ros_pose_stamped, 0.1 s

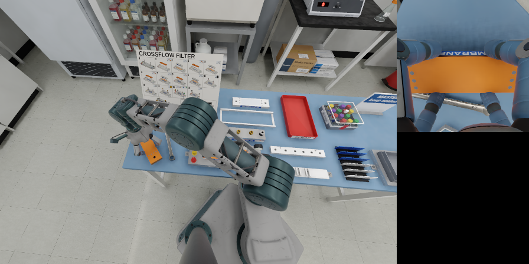R 36 596 53, 0 -1 -100, 86 52 -1, 80, tips 0 -49 157, 49 0 157, 0 50 157, -50 0 157. Base. Head 43 62. Camera -13 208 744, 34 32 -89, 69 -73 0
pose: {position: {x: 0.0357, y: 0.5960, z: 0.0532}, orientation: {x: -0.492, y: -0.870, z: 0.004, w: 0.000}}
gripper: {position: 0.0796}
thumb: {thumb_x: 0.0000, thumb_y: -0.0487, thumb_z: 0.1565}
index: {index_x: 0.0490, index_y: 0.0000, index_z: 0.1570}
middle: {middle_x: 0.0000, middle_y: 0.0498, middle_z: 0.1571}
ring: {ring_x: -0.0500, ring_y: 0.0000, ring_z: 0.1570}
base: {forward: 0.0000, left: 0.0000, turn_left: 0.000}
head: {pan: 0.758, tilt: 1.087}

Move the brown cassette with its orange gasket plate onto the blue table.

pose: {position: {x: 0.0365, y: 0.5955, z: 0.0265}, orientation: {x: -0.490, y: -0.872, z: 0.001, w: 0.003}}
gripper: {position: 0.0646}
thumb: {thumb_x: 0.0000, thumb_y: -0.0399, thumb_z: 0.1550}
index: {index_x: 0.0343, index_y: 0.0000, index_z: 0.1539}
middle: {middle_x: 0.0000, middle_y: 0.0330, middle_z: 0.1535}
ring: {ring_x: -0.0332, ring_y: 0.0000, ring_z: 0.1534}
